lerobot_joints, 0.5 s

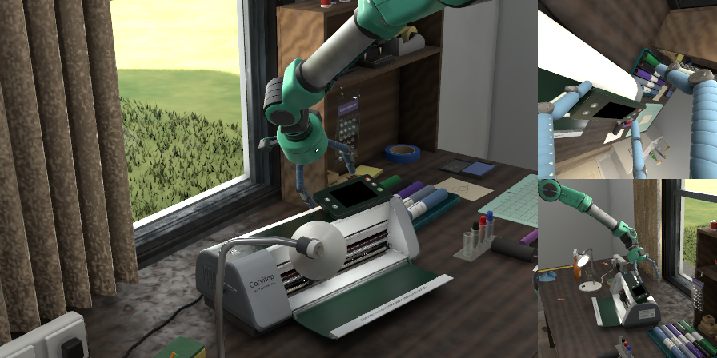R joints -40 25 69 36 -49 49 136, 794 420 212, 50 -33 -80, 81 50 30, 128. Torso joints 267. Camera -914 651 911, 93 -6 -37, -7 -100 -3
{"j1.pos": -39.9, "j2.pos": 25.5, "j3.pos": 69.1, "j4.pos": 36.0, "j5.pos": -48.7, "j6.pos": 49.3, "j7.pos": 136.1, "grip.pos": 100, "t1.pos": 267.2}

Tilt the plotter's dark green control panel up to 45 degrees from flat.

{"j1.pos": -39.8, "j2.pos": 21.2, "j3.pos": 70.3, "j4.pos": 38.6, "j5.pos": -48.5, "j6.pos": 49.4, "j7.pos": 135.6, "grip.pos": 100, "t1.pos": 267.3}
